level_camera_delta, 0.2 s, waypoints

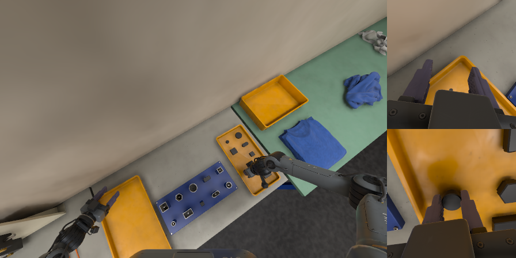R 330 942 91, 0 100 0, 86 0 51, 30. L -405 801 -22, 25 62 75, 95 0 -31, 59. Base. Head 0 69. Camera 971, 0 93 36, 100 0 0

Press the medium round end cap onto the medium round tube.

R500493500500500500470 L500500500500500500500 B500500500
